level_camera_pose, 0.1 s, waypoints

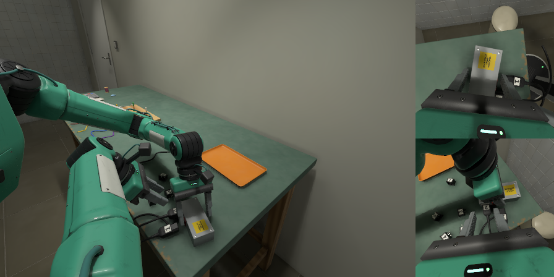R -121 406 407, 59 77 26, 41 0 -91, 41. L -24 471 394, 13 94 -31, -92 -1 -40, 74. Camera 510, 1 48 88, 100 -2 0
R470602352559577526541500409041 L494618349513594469408499460074

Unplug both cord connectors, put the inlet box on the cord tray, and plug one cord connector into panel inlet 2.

R470602352558577526541500409041 L494622349513594469408499460074
